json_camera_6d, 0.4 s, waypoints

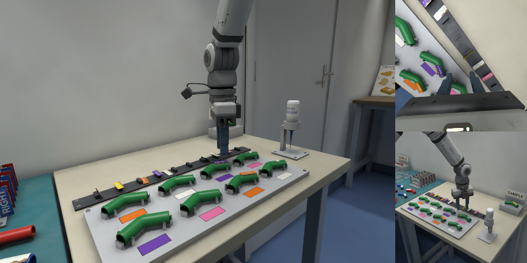R 66 41 565, 4 97 24, -6 -24 97, 41. Camera 235, -4 -97 -25
{"arm": {"position": [0.066, 0.041, 0.565], "rotation": [-0.998, 0.053, -0.047, -0.058, -0.238, 0.970], "gripper": 0.041}}

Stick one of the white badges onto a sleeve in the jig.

{"arm": {"position": [0.051, 0.045, 0.614], "rotation": [-0.810, 0.176, -0.559, -0.585, -0.172, 0.793], "gripper": 0.041}}
